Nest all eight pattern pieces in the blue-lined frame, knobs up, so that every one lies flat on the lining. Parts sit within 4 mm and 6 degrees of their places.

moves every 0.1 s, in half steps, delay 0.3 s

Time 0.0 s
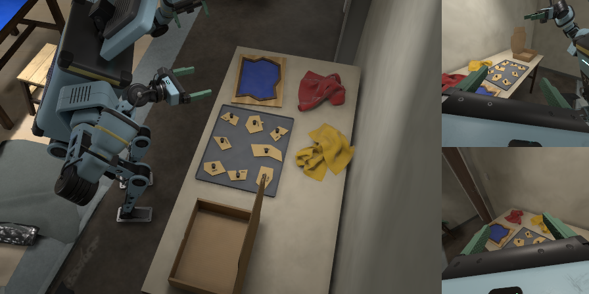C555 R473742483587520544546495411110e383761401 L460772592526514405405520477110e408829662

hold
B501499499
B503495498
B506490496
B509484493
B513479490
B515475489
B517472487
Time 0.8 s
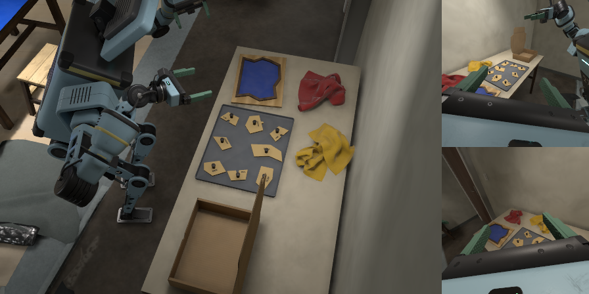C555 R474742481588520544546495411110e383761399 L461772590526514404405520477110e410829660

B519469486
B520466485
B521465484
B521464483
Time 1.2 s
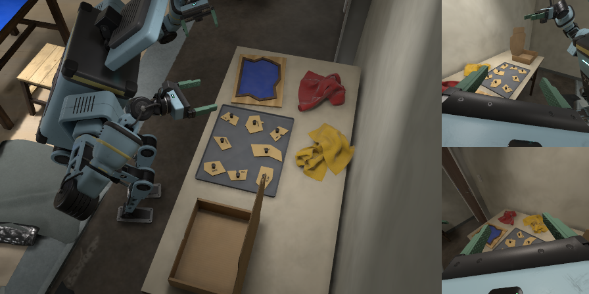C555 R478742466589520541543495410110e385761388 L470772576523514404404520480110e421829648

B522463483
B522464484
B521465485
B519467485
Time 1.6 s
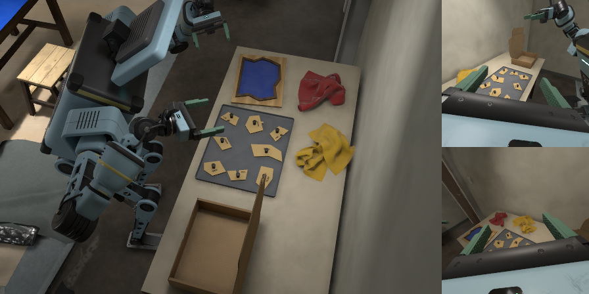C555 R484742445591520536538495408110e387761372 L481772555518514403403520485110e435829629

B518470486
B516473488
B514477490
B511482491
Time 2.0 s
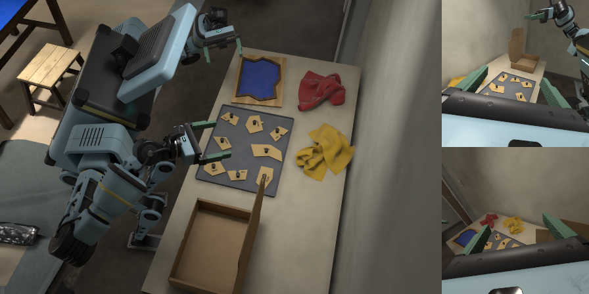C555 R489742423592520532534495406110e389761355 L491772534513514402403520490110e449829610

B508487493
B505491496
hold
hold
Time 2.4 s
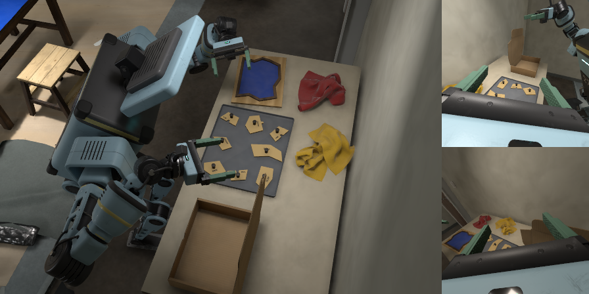C555 R492742409593520529531495405110e389761344 L497772519510514401402520493110e458829597

hold
hold
hold
hold
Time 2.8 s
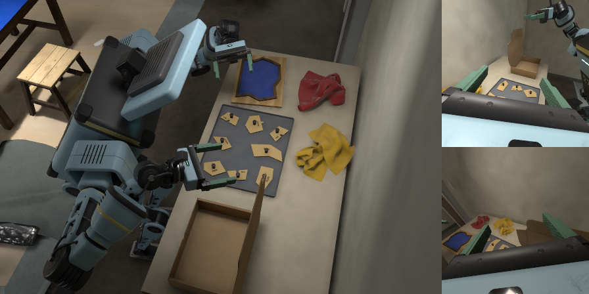C555 R492742406594520528530495405110e389761341 L498772516509514401402520494110e460829594

hold
hold
L491488484505514512460
L482474465509530524460
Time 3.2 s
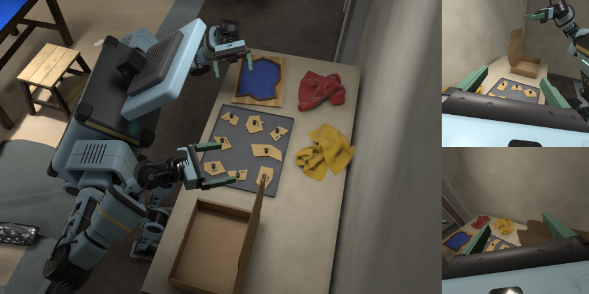C555 R492742406594520528530495405110e389761342 L498772516509514401402520494110e460829594

L476464449516538533460
L473460441524540541460
L475462433534536545460
L481468425540528546465
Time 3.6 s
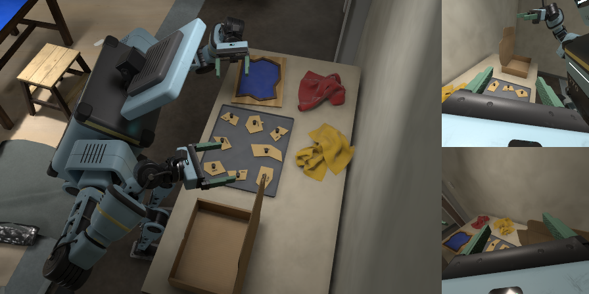C555 R492742406594520528530495405110e389761342 L496769511493519402401508509083e466824592

L486480417544514548500
L492492410548502546500
L496508406552492542500
L500522402552482538500
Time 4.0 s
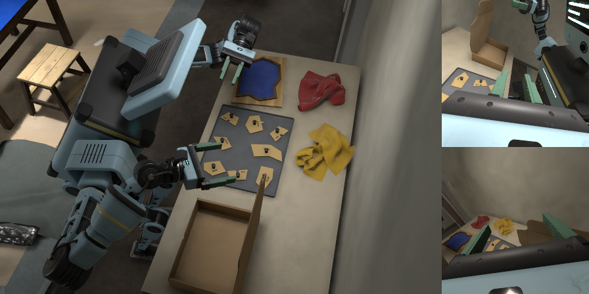C555 R492742406594520528530495405110e389761342 L491761495460534415410469529027e484806580

L503542400553472532500
L508562402553466524500
L510584409552460508500e509470444
L511604423552458492500
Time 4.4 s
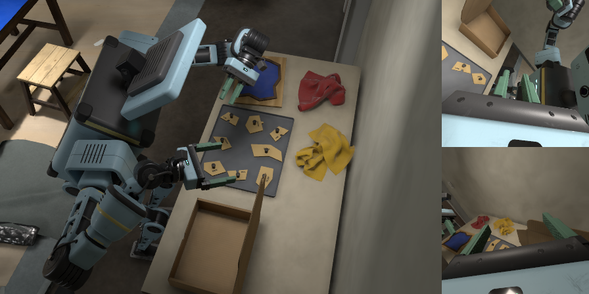C555 R492742406594520528530495405110e389761342 L490764474453552428424435503026e493791565

L512620449549464474500
L515628475544474458500
L520632501538486448500
L525630517534496444500
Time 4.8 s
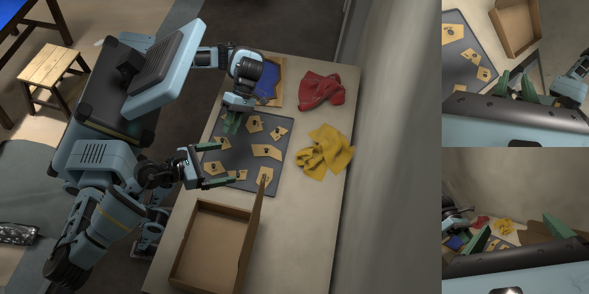C555 R492742406594520528530495405110e389761341 L492784456471577443431441457026e495783553

L523622521528504453500
L521608515520508463500
L514586505511508477500
L510560498506504490500
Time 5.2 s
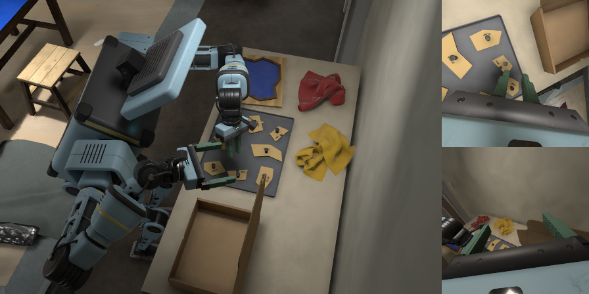C555 R492742406594520528530495405110e389761341 L496812457508594465421484440026e495782550

L504530498
L502508498
hold
hold
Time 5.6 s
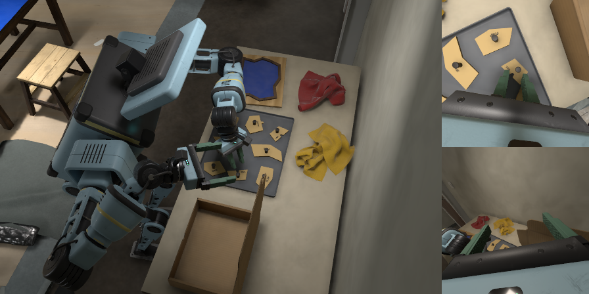C555 R492742406594520528530495405110e389761341 L499829457520594472418500443026e495787549

L496516494500500500497
L495534486500500500496
L497544482
L501544484
L503538488
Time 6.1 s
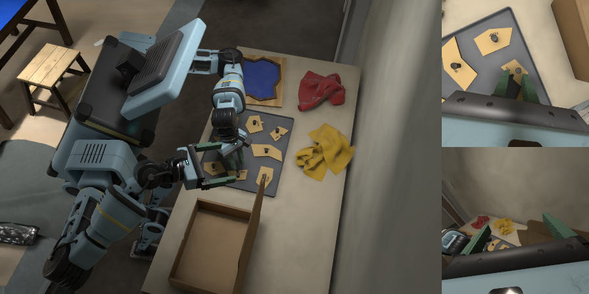C555 R492742406594520528530495405110e389761341 L498831457520594472418500443024e495789548

L504528492500500500497
L502514496500500500496
L500504500500500500497
L500500500
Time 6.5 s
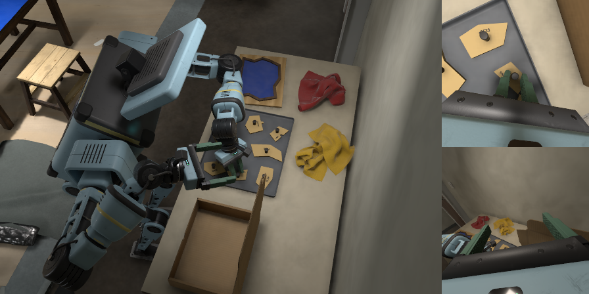C555 R492742406594520528530495405110e389761341 L498840453520594472418500443022e494794546

L500500500500500500497
hold
L500496500
L500474500
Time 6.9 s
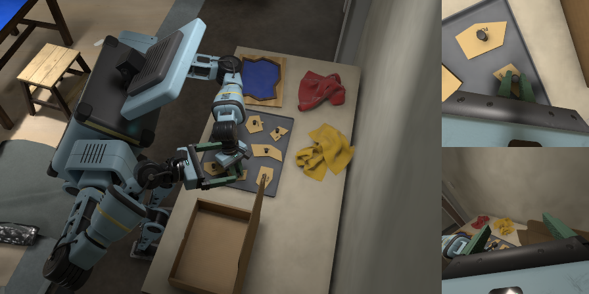C555 R492742406594520528530495405110e389761341 L499841453520594472418500443016e494795545

L500448504
L501424520498496500500
L506416542498490500500
L512438578500480500500
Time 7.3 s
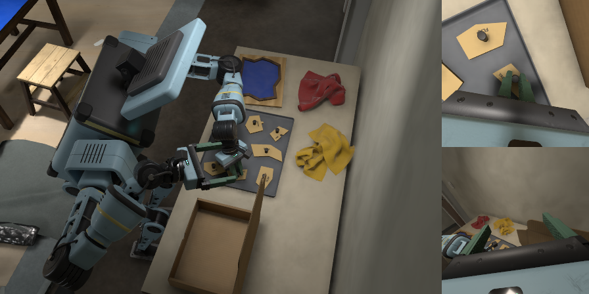C555 R492742406594520528530495405110e389761341 L499839453520594472418500443015e494794545

L515468609502472500500e494480592
L516490625500466502500e485490611
L516498627500464502500
L518502627500462500500
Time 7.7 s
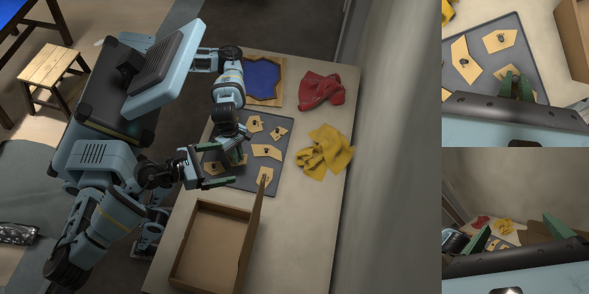C555 R492742406594520528530495405110e389761341 L500824462522594473423500436015e495786553

L518500627500462500500
L518500627502462500500
L516500629502462500500
L516500627500462500500e436492595
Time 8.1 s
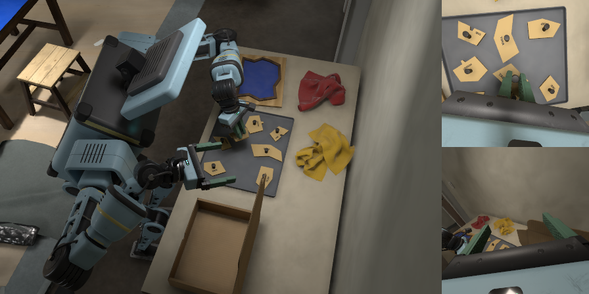C555 R492742406594520528530495405110e389761341 L504822490528594480442500418015e490785577

L516502627500462502500e430488589
L516500627500462502500e426490581
L516500627500462500500e421492574
L516500627502462500500e421490566
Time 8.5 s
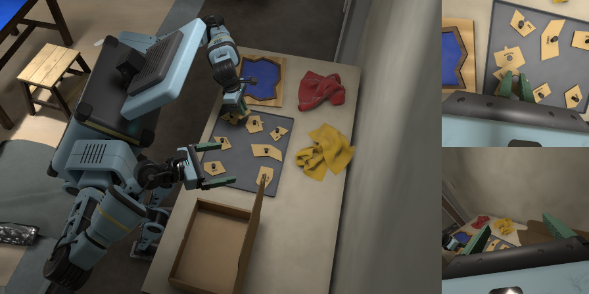C555 R492742406594520528530495405110e389761341 L507822518533594489468500405015e477785599

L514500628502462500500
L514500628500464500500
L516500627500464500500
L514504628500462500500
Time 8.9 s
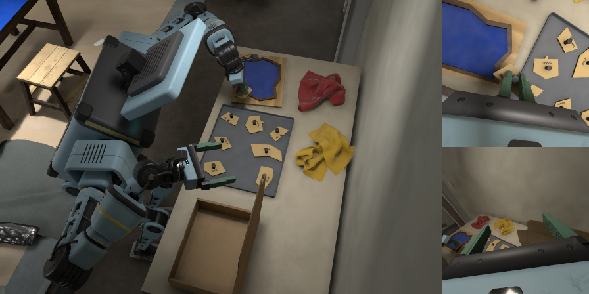C555 R492742406594520528530495405110e389761341 L511823546534594499496500400015e460783616

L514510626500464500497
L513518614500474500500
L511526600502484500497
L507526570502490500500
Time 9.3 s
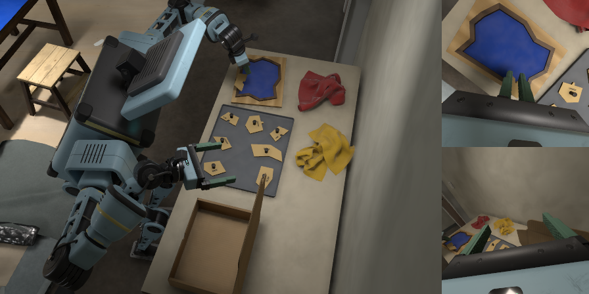C555 R492742406594520528530495405110e389761341 L514823574533594508525500403013e443781625

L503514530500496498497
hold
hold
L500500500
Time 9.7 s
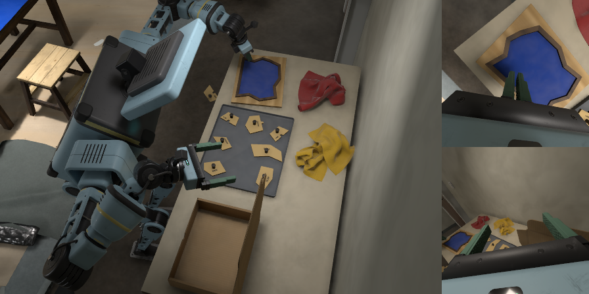C555 R492742406594520528530495405110e389761341 L517828595531594513538500408005e434779628

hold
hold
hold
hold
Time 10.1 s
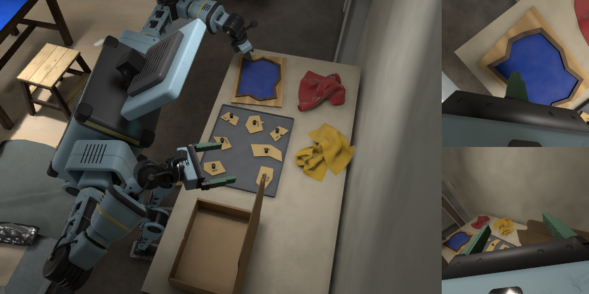C555 R492742406594520528530495405110e389761341 L517828596532594513538500408000e433779629

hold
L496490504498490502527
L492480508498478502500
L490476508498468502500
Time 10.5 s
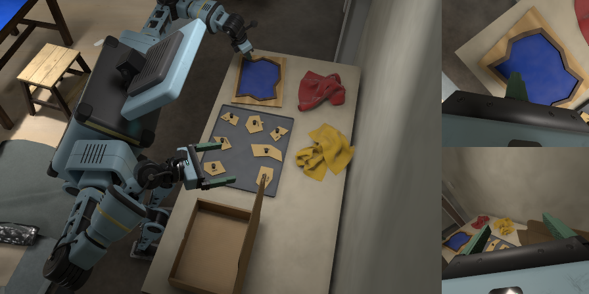C555 R492742406594520528530495405110e389761341 L517828596532594513539500408000e433779629

L490474508498460504500
L489472513496450506500
L489470513496446506500
L488472511498452504500
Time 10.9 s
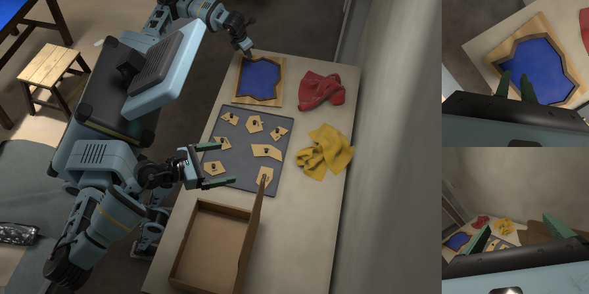C555 R492742406594520528530495405110e389761341 L516825597529594516552499414027e434779628

L488476509498460504500
L490478508498468502500
L492482506498478502500
L496490502
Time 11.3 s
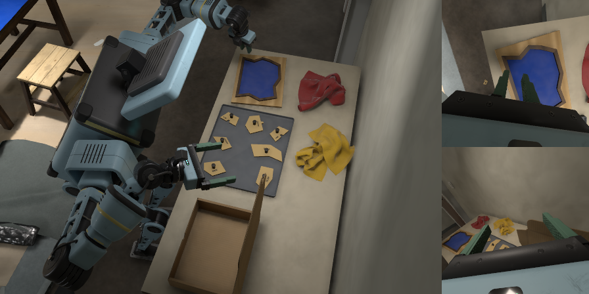C555 R492742406594520528530495405110e389761341 L513819600518596523579499439027e438779627

L500496500
L500500500500500500500
L500500500
hold
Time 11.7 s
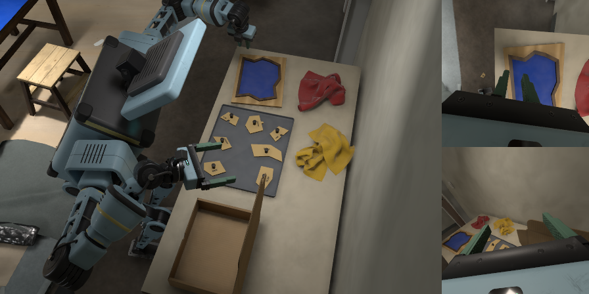C555 R492742406594520528530495405110e389761341 L512815601513596524589500454027e440779627

B494498502
B484495506
B472491510
B462487514
B453484517
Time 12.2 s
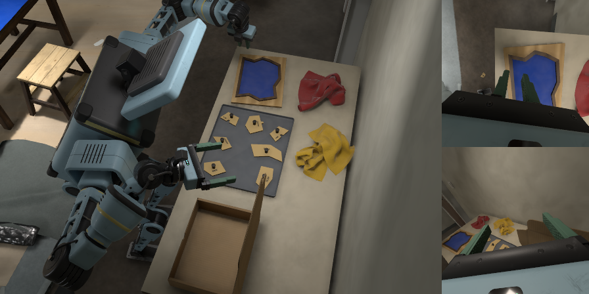C555 R492743406594521529530495405110e388761341 L511815601512596524589500454027e439779626

B447482519
B442481521
B439480523
B439479523
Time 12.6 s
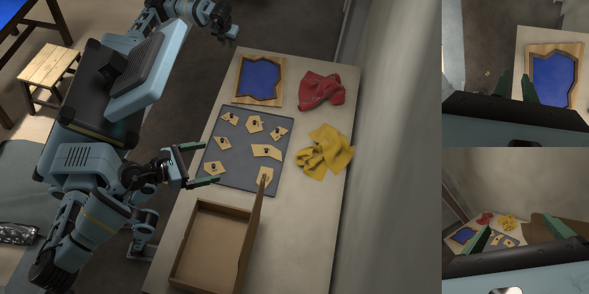C555 R479742407592520532534495406110e378761338 L490815603512596525591500458027e417779625

B440479522
B444481520
B450484518
B458486516
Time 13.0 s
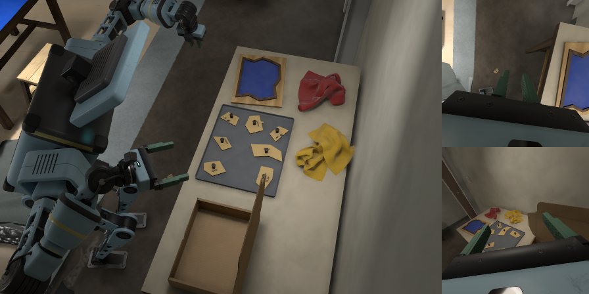C555 R456742408590520538540495409110e361761333 L455815604510596525593500464027e381779622

B467489512
B478493508
B489496504
hold
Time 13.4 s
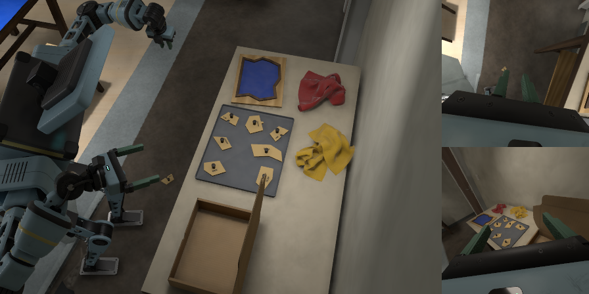C555 R437742407588520543545495411110e347761327 L424814603509596526595500469027e350779616

hold
hold
hold
hold
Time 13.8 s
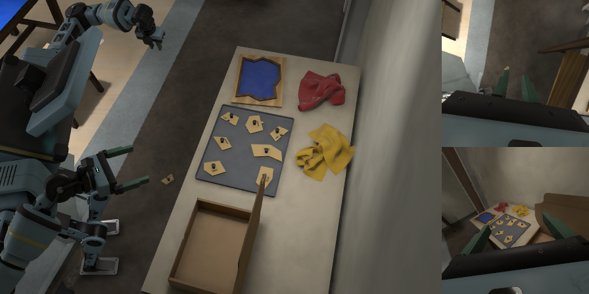C555 R432742407587520545547495412110e343761325 L416815602508596526596500471027e341779614

hold
hold
hold
R500506500 L500506500
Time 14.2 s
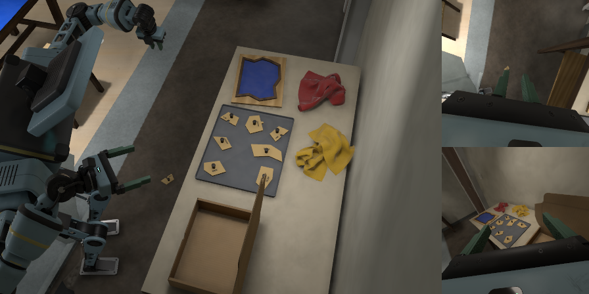C555 R433742407587520545547495412110e343761325 L417815603508596526596500471027e342779614

R502514500e500512500 L500514500e502518500
R502524500e500522500 L500524500e504532500
R502530500e502530500 L500532500e504538500
R500538500e504538500 L500538500e502536500
R500546500e506548498 L500546500500500502500e500538502
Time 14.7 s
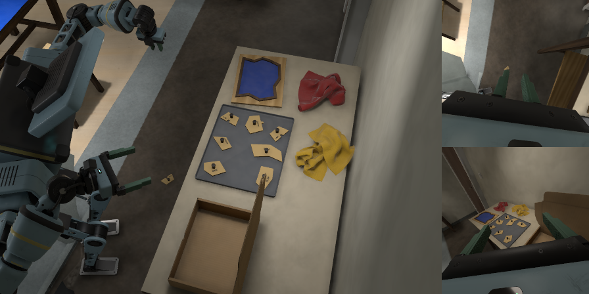C555 R433745407587520545547495412110e343762325 L417817602508596526596500471027e342781614

R500546500500500502500e508550498 L500546500e500538502
R502544500e508548500 L500544500e500540502
R502544500e508550500 L500542500e500544502
R500546500e508554498 L500544500e500544502
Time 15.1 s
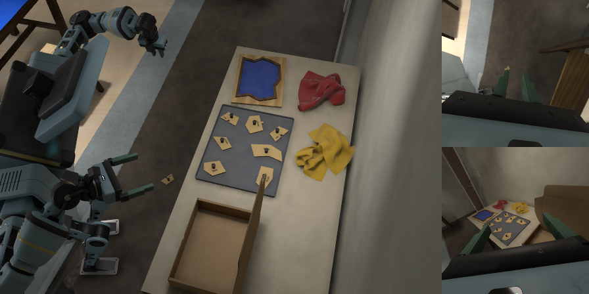C555 R433754407587521545547495412110e344771324 L417826602507596526596501471027e342789615

R500544500e510552498 L500544500e500542502
R502536500e508544500 L502536500e500536502
R500536500e508544500 L500538502e500536502
R500538500e510548500 L500538500e500538502
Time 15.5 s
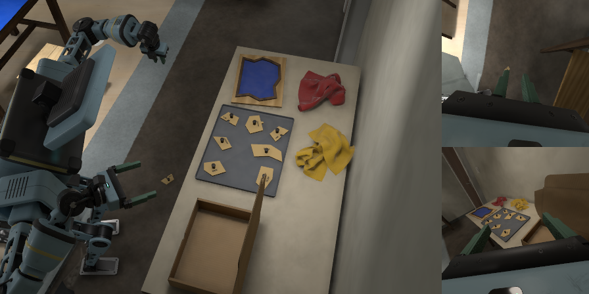C555 R433764407587521545547496412110e346783324 L417836602507596526596501471027e342798615

R500542500e512552499 L500544500e500538502
R502542500e512550499 L502542500e500538502
R502538500e510548500 L500540500e500536502
R502538500e510548500 L500536500e500536502
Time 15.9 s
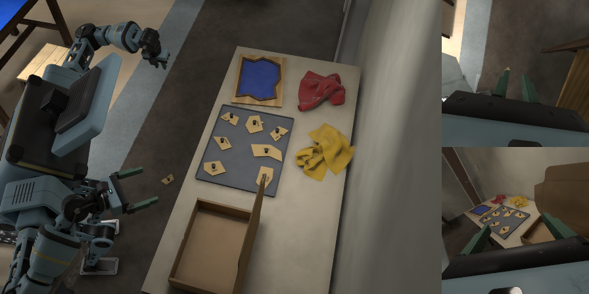C555 R434772407587521545547496412110e348793324 L417845602507596526596501471027e342806615

R500542500e512552499 L500540500e500538502
R500544500e514556499 L500544500e500538502
R500540500e514552499 L500542500e500536502
R500542500e514552499 L502540500e500534502
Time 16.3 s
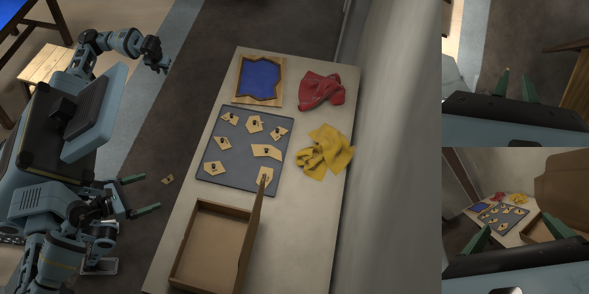C555 R434781407587521545547496412110e350804324 L417853603507596526596501471027e342815616

R500538502e514550499 L500538500e500532502
R500538500e514548501 L500538500e498532500
R500540500e514550499 L500540500e498532500
R500536500e512548499 L500538500e498530500
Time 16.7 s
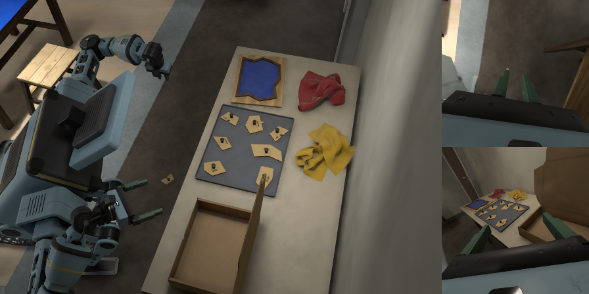C555 R434790407587521545547496412110e353816324 L417863602507596526596501470027e342823616

R500536500e512546499 L500536500e498526500
R498532500e510542500 L500530500e498522500
R500528500e510536500 L500528500e496516498
R500532500e512540501 L500532500e496516498
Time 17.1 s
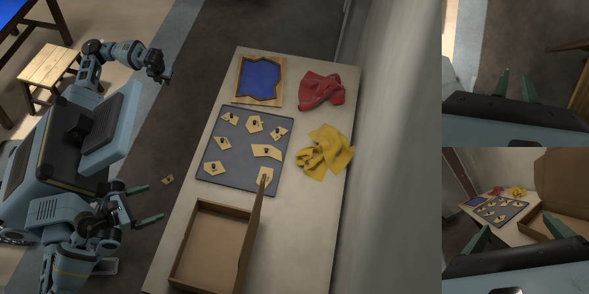C555 R434799407587521545547496412110e356827324 L417871603507596526596501471027e342829616

R498536500500500498500e512548501 L500538500500500500500e494518498
R498536500e512548499 L500534500500500498500e492516496
R498532500e510538500 L500528500e494514496
R496520500e506528500 L498522500e494506496
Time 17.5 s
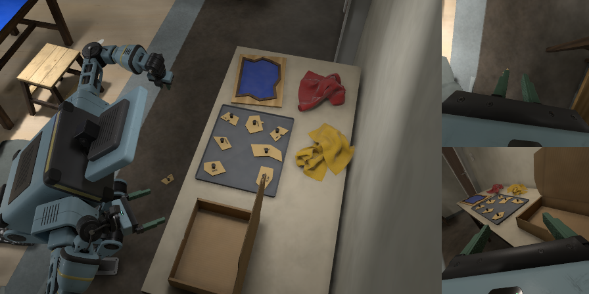C555 R433806407587521545547496412110e359836324 L417879603507596526596501471027e342833616

R498514500e504518500 L498516500e496496496
Le496490496
hold
R500502500
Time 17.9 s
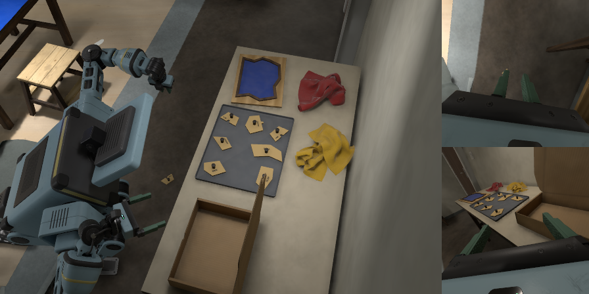C555 R433812407587520545547496412110e361845324 L417884602508596526596500470027e340836615

hold
hold
L496526492
L489554486500502500500
L483582481500508500500
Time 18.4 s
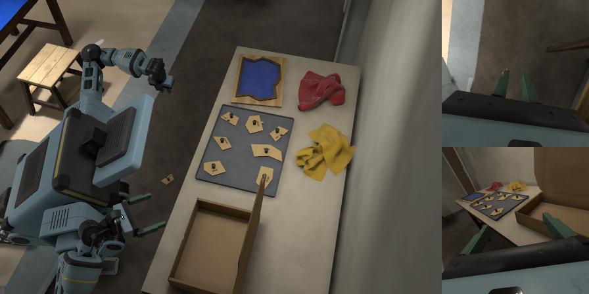C555 R433812407587520545547496412110e361846324 L417885603508596526596500470027e340835615

L479602473500516500500
L477614469500524500500
L474620467498530500500
L474622467498532500500
